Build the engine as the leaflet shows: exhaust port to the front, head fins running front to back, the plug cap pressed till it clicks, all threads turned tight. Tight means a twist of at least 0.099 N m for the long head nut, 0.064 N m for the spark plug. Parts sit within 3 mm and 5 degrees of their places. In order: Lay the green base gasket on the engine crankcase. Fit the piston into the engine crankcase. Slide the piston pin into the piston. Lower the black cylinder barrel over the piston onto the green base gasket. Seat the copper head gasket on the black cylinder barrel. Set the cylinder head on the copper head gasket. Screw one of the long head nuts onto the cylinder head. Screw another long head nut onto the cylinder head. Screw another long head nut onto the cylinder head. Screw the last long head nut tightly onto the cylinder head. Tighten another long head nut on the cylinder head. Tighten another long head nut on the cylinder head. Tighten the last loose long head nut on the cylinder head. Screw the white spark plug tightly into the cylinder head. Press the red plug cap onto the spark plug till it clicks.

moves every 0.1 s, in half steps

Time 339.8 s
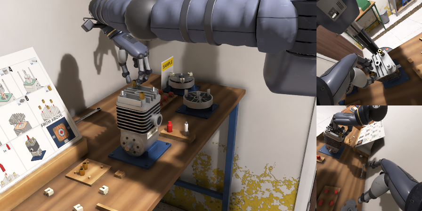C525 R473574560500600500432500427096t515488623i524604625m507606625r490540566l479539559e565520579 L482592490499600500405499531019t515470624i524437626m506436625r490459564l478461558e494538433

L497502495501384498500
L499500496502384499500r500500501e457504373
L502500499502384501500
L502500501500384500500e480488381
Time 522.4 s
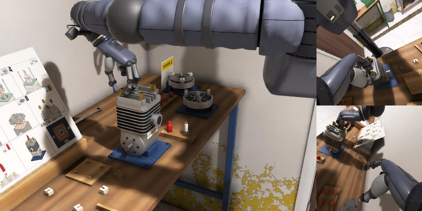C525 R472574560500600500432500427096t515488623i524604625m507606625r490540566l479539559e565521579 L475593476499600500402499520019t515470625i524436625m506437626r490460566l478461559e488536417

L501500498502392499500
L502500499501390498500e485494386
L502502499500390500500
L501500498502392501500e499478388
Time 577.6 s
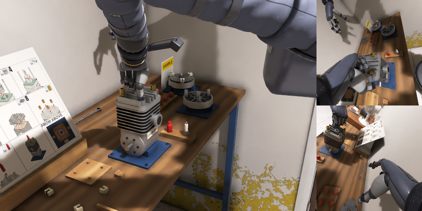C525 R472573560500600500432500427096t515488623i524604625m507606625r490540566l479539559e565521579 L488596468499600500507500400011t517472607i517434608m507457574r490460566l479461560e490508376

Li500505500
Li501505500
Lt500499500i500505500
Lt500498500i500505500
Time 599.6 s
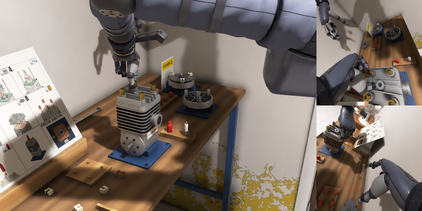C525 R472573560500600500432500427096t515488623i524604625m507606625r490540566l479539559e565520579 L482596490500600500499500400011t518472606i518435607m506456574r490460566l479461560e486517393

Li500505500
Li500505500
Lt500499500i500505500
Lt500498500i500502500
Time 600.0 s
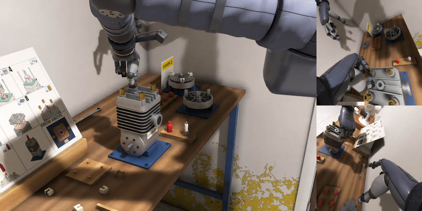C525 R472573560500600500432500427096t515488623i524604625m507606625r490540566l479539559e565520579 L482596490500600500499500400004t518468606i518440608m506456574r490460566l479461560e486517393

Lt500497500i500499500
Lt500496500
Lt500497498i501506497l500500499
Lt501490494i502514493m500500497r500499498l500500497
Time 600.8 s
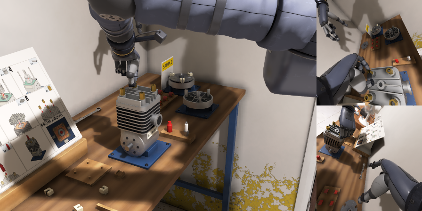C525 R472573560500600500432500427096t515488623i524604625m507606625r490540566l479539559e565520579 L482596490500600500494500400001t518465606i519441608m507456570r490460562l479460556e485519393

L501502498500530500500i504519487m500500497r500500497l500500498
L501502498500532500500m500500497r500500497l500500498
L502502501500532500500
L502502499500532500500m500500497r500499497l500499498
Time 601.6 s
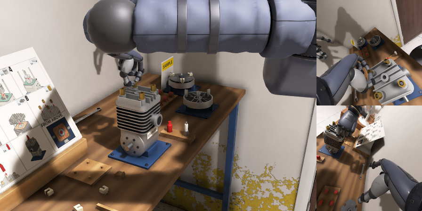C525 R472574560500600500432500427096t515488623i524604625m507606625r490540566l479539559e565521579 L481596491500600501450501414002t521465606i518441609m507456563r490459557l478458552e484533395

L503504497500524500500
Lt498482488i505520486r499499499
hold
hold
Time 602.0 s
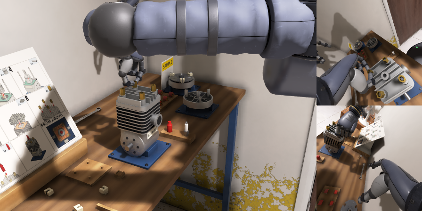C525 R472574560500600500432500427096t515488623i524604625m507606625r490540566l479539559e565521579 L482596491500600501443501418002t521465606i518441609m507455563r490458556l478458551e484535397

hold
hold
hold
hold
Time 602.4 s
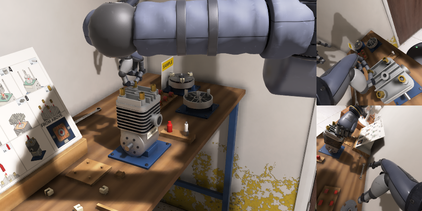C525 R472574560500600500432500427096t515488623i524604625m507606625r490540566l479539559e565521579 L482596491500600501443501418002t521465606i518441609m507455563r490458556l478458551e484535397

hold
hold
Lt497482488i505520485r500499500
hold
hold
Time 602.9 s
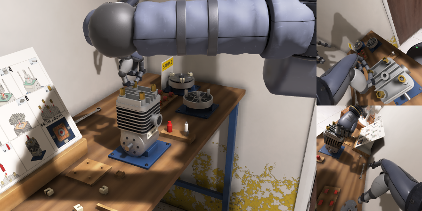C525 R472574560500600500432500427096t515488623i524604625m507606625r490540566l479539559e565521579 L482596491500600501443501418002t521465606i518441609m507455563r490457556l478458551e484535397

hold
hold
hold
hold
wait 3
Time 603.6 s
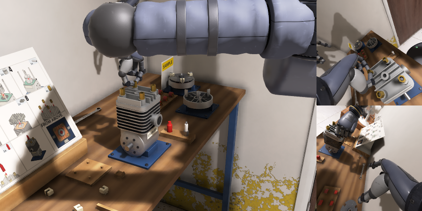C525 R472574560500600500432500427096t515488623i524604625m507606625r490540566l479539559e565521579 L482596491500600501443501418002t520465606i518441609m507455563r490457556l478458551e484535397

hold
Lt497482489i505521485
hold
hold
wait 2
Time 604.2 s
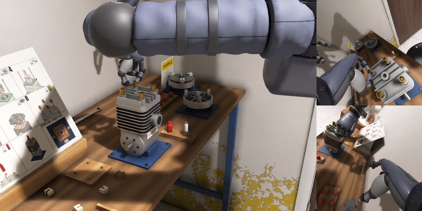C525 R472574560500600500432500427096t515488623i524604625m507606625r490540566l479539559e565521579 L482596491501600501443501418002t516465606i518441609m507455563r490457556l478458551e484535397

hold
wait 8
Rt500502501i500499500m500499500 Lt502484490i505520486
Rt500515502i500491500m500491500 Lt500492496i502510494
Rt500517501i500490500m500488500 Lt500501500i500501500
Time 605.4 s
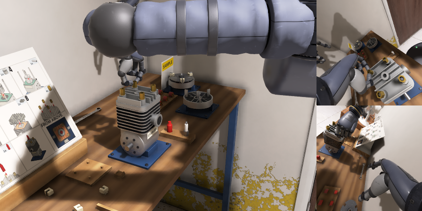C525 R472574560500600500432500427087t515496625i523596626m506600625r490540566l479539559e565521579 L482596491501600501443501418002t515465606i518441609m507455563r490457556l478458551e484535397

Ri500492499m500488500 Lt500502500i500498500
Rt500510499i500491499m500488500 Lt500504501i499497500
Rt500514500i500489500m500488500 Lt500504501i499496499
Rt500515500i500488500m500488500 Lt500507500i499493499m500501503r500501502l500501502
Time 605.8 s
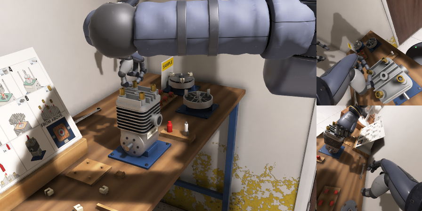C525 R472573560500600500432500427056t515513624i523584625m506585625r490540566l479539559e565521579 L482597490500600500443501418008t515469607i518437609m507455563r490457556l478458551e484535397

Rt500512500i500488500m500488500 Lt501504499m500501507r500503504
Rt500509500i500488500m500488500 Lt502502499i500497499m500502507r500502506l501502505
Rt500503500i500492500 Lm500500506r500501503l500501504
Rt500505499i500497499m500497499r500500499 Lt501500500i500501500m500500505r500500502l500500503
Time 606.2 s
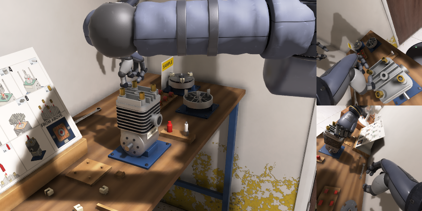C525 R472573560500600500432500427033t515523624i523571625m506571625r490540566l479539559e565521579 L482597490500600500443500418013t517472606i517433607m507457571r490460562l478460556e484535397

Rt500501500i500497500m500497500r499500500 Lr500500502l500500502
Rt500502500i500497500m500497500r500500501
Rt500507499i500496500m500495499r500500499l500500499 Lr500500502
Rt500501500i500499500m500498500r501500500l500500501 Lr500500502l501500501
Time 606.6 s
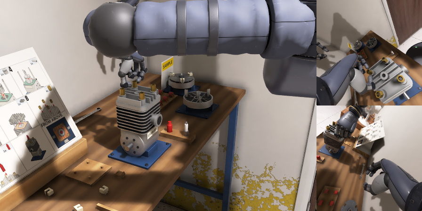C525 R472573560500600500432500427024t515528624i523567625m506567624r490540565l479539559e565521579 L482596490500600500443500418013t517473606i517433608m507457574r490460564l478460558e484535397

Rt500507499i500496499m500496499r500500499l500500499 Lr500500502
Rt500498501i500500501m500501501r500500501l500500501 Lr500500502
R503506495500498500500t500497501 L500498500l500501501
R509510488500494500500 L500494500
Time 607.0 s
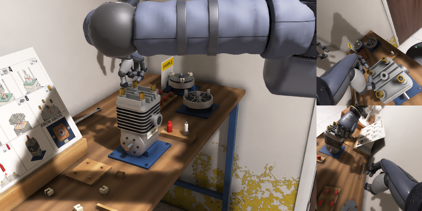C525 R473574559500600500433500426026t515527624i523567626m506568625r490540566l479539560e565521579 L482596490500600500443500418012t517472606i517433608m507457574r490460566l479461559e484535397

R521520475500484500500 L499486498
R532530459500476500500i500500499 L494476490500498500500
R544540443500468500500 L485468477500496500500e499470479
R552546431500460500500 L475466462500494500500
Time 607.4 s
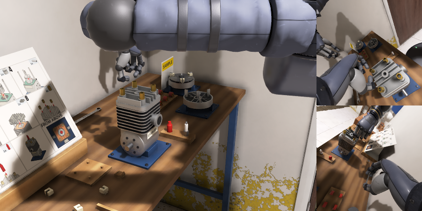C525 R481581550500600501449500414027t515526625i523567625m506568625r490540566l479539560e567523580 L480590487500600500445500417012t517472606i517433608m507457574r490460566l478461559e484532394

R557550426500456500500 L461468444500490500500
R558552424498456499500e502508501 L451474429500488500500
R558552424498456499500 L445478419498486499500e507484436
R557550426500456500500e492512498 L442480416500484500500e509482436
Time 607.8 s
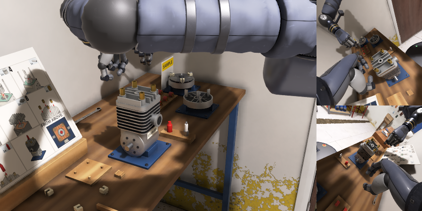C525 R493591533500600500480500402027t515526625i523567625m506568625r490540566l479539560e568525580 L469584472500600500453500412012t517472606i517433608m507457574r490460566l478461559e485529382

R559552427500456500500e488520497 L440480416500484500500e513484437
R559554427500456500500 L442482416500486500500e516490440
R557550426498456499500 L441478418500486500500e516490446
R557552426499456498500 L442480416498484499500e514490456
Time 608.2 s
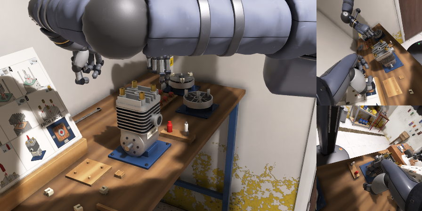C525 R506602517500600500513500401027t515526625i523567625m506568625r490540566l479539560e564529579 L456579453500600501463501407012t517472606i517433608m507457574r490460566l478461559e488527369

R557552426501456498500 L442482416498484499500e515488460
R557552426500456500500 L442480416500486500500
R554548432498460499500 L446482423500486500500
R547542442498466499500 L454484434500488500500
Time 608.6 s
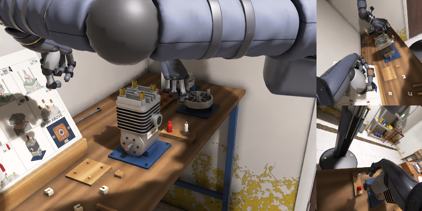C525 R517613502500600500543500410027t515526625i523567625m506568625r490540566l479539560e555534575 L444575436500600501474501403012t517472606i517433608m507457574r490460566l478461559e491526361

R534532457500474500500 L465490451498492501500
R524522473500482500500 L477494469498494501500
R512512485 L488498484
R505506495500498500500
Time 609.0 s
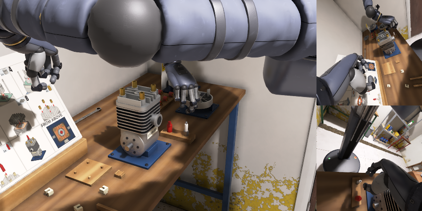C525 R522617497500600500553500415027t515526625i523567625m506568625r490540566l479539560e550537572 L439573430500600500478500403012t517472606i517433608m507457574r490460566l478461559e492526359

L500502500500500500500
hold
hold
R500506500e498490499
R500512500
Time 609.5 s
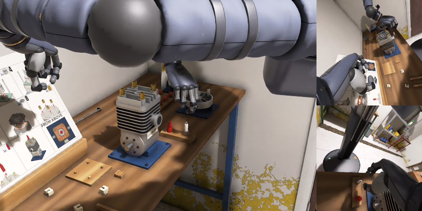C525 R522617497500600500552500415027t515526625i523567625m506568625r490540566l479539560e549537572 L439573430500600500478500403012t517472606i517433608m507457574r490460566l478461559e492527359

R500524500
R501534498
R501542498498502499500
R500544500
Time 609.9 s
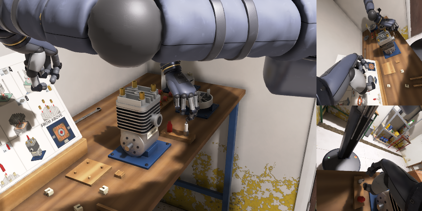C525 R522624497501600499552499414027t515526625i523567625m506568625r490540566l479539560e548540571 L439573430500600500478500403012t517472606i517433608m507457574r490460566l478461559e492527359

R502542501
R500538500
R500534500e493508494
R500534500
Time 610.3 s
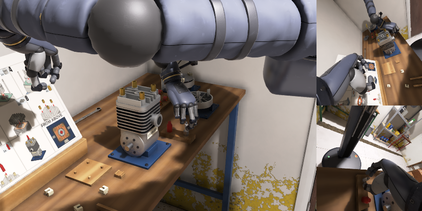C525 R522632497501600499552499414027t515526625i523567625m506568625r490540566l479539560e547544569 L439573430500600500478500403012t517472606i517433608m507457574r490460566l478461559e492526359

R500530500
R500528500
R500520500
R502514501
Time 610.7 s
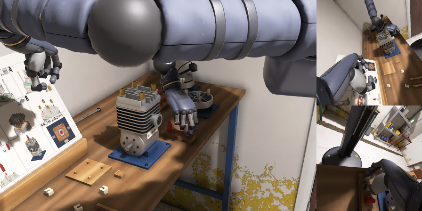C525 R522637497500600499552499414027t515526625i523567625m506568625r490540566l479539560e546548568 L439573430500600500478500403012t517472606i517433608m507457574r490460566l478461559e492526359

R500508500
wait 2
Rt500501500m500499500
Rt500506500i500496500m500495500
hold
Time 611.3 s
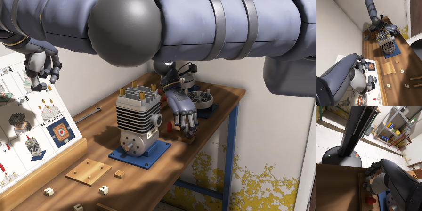C525 R522637497500600499552499414024t515527625i523567625m506567625r490540566l479539560e546548568 L439573430500600500478500403012t517472606i517433608m507457574r490460566l478461559e492526359

Rt500505500i500496500m500495500
Rt500505500i500496500m500495500
Rt500505500i500496500m500495500
Rt500505500i500496500m500495500
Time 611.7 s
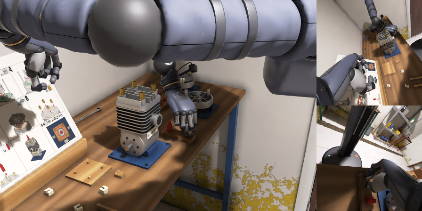C525 R522637497500600499552499414013t515533625i524561625m506560626r490540566l479539560e546548568 L439573430500600500478500403012t517472606i517433608m507457574r490460566l478461559e492526359

Rt500501499i500500501m500499499
Rt500505498i500499499m500497498r500500499l500500499
Rt501510497i499497499m500496498r500500497l500500497
Rt501513496i499495498m500494498l501500497
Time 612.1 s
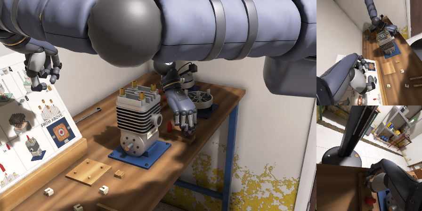C525 R522637497500600499552499414011t515534624i524561625m507560625r490540565l478539559e546548568 L439573430500600500478500403012t517472606i517433608m507457574r490460566l478461559e492526359

Rt501511497r500500497
Ri499494498r500500497l501501497
hold
Rr500500497l500500498
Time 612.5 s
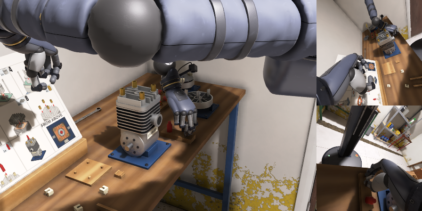C525 R522637497500600499552499414010t516535624i524561625m507559625r490540561l479540555e546548568 L439573430500600500478500403012t517472606i517433608m507457574r490460566l478461559e492526359

Rr500500497l500500498
hold
R500498500r500501497l500501498
R500492500
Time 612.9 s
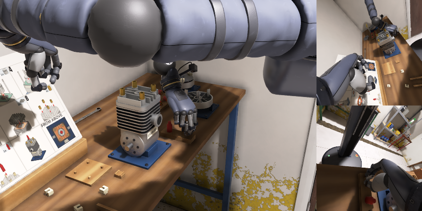C525 R522637497500600499552499414010t516535624i524561625m507559625r491541558l479541553e546548568 L439573430500600500478500403012t517472606i517433608m507457574r490460566l478461559e492526359

R500484500
R500474500r499501499l500501499
R500462500500498500500e502470507
R497448497500494500500e500464506
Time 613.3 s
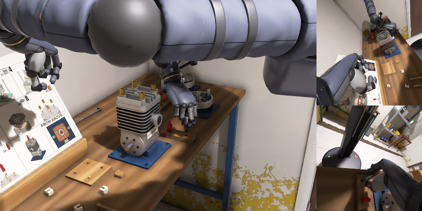C525 R522630497500600499553499415010t516535624i524561625m507559625r490542556l478542551e547544569 L439573430500600500478500403012t517472606i517433608m507457574r490460566l478461559e492526359

R491436495500490500500r500502499l500500499e497460503
R484424491500486500500e490456497
R478414488500482500500e484452491
R476408487500478500500e481454487 Le499490502
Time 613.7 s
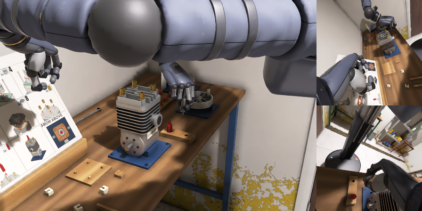C525 R518612495500600499562500422010t516535624i524561625m507559625r490543556l478542551e545536569 L440574430500600500478500403012t517472606i517433608m507457574r490460566l478461559e492526359

R475406487501476498500e479454484
R473404486501476498500e473452476
R473404486500474500500e477452477
R469408485500472500500e469454467
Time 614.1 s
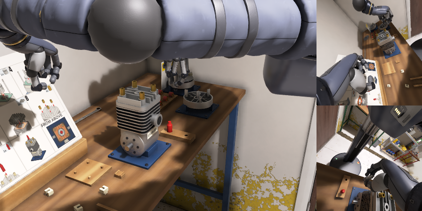C525 R512591492500600499576500435010t516535624i524561625m507559625r490543556l478542551e540526564 L439573430500600500478500403012t517472606i517433608m507457574r490460566l478461559e492525359

R463418482501466498500e459462454
R453436475500456500500e450470441
R444456470500448500500e440482424
R437480466500442500500e436488408
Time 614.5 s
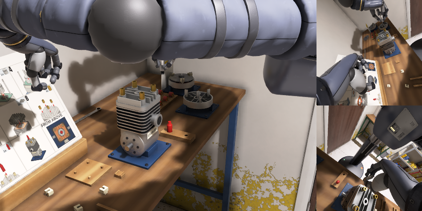C525 R501578487501600499594499465010t516535624i524561625m507559625r490543556l478542551e529521552 L439573430500600500478500403012t517472606i517433608m507457574r490460566l478461559e492526359

R431504465501438498500e437500396
R435520466502440501500
R444528470502446501500
R460526481502460501500
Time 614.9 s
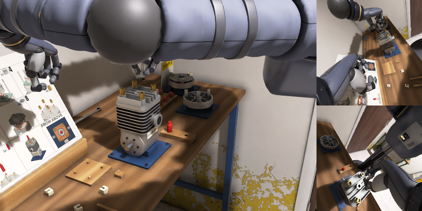C525 R488581480502600500600498506010t516535624i524561625m507559625r490543556l478542551e517523530 L439573430500600500478500403012t517472606i517433608m507457574r490460566l478461559e492526359

R474520489499474502500
R487514494499486502500
R494506498
hold
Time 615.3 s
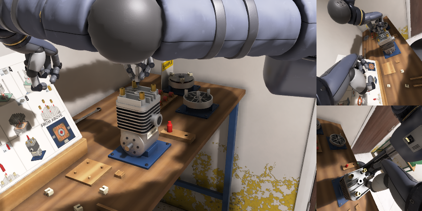C525 R485583479502600500599498515010t516535624i524561625m507559625r490543556l478542551e515525524 L439573430500600500478500403012t517472606i517433608m507457574r490460566l478461559e492526359

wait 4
R499502502
hold
hold
R500504500
R500506500502498501500
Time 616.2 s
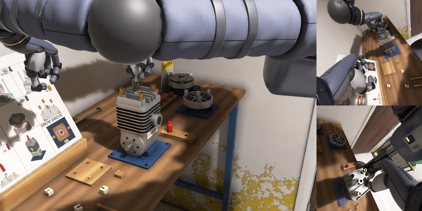C525 R485583479501600500599499515010t516535624i524561625m507559625r490543556l478542551e515525524 L439573430500600500478500403012t517472606i517433608m507457574r490460566l478461559e492526359

R502508499
R502514499
R502522499502500501500e499498496
R500524500
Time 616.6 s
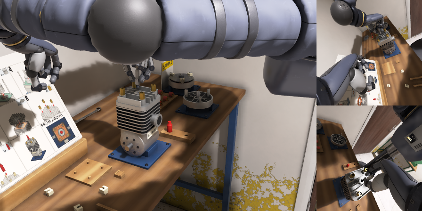C525 R486586479501600501599499516010t516535624i524561625m507559625r490543556l478542551e515526524 L439573430500600500478500403012t517472606i517433608m507457574r490460566l478461559e492526359

R500522500
R502522501
R502518501
R500514500
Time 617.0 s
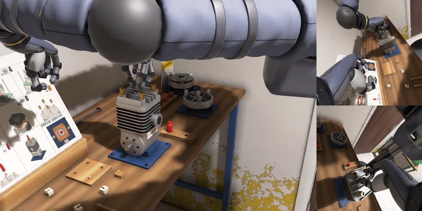C525 R486590479501600501599499516010t516535624i524561625m507559625r490543556l478542551e515528523 L439573430500600500478500403012t517472606i517433608m507457574r490460566l478461559e492526359

R500510500
R500508500
hold
R500504500
hold
L500502500
hold
Rt500512496i499494498m499494497
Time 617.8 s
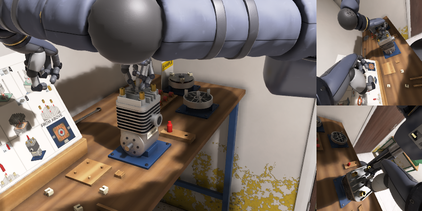C525 R486591479501600501599499516010t516535624i524561625m507559625r490543556l478542551e515529523 L440573430500600500478500403012t517472606i517433608m507457574r490460566l478461559e492526359

Rt500513496i499493498m499493497e499506502
Re499520504
R500504500500502500500e498528506
R500504500500534500500e508532525
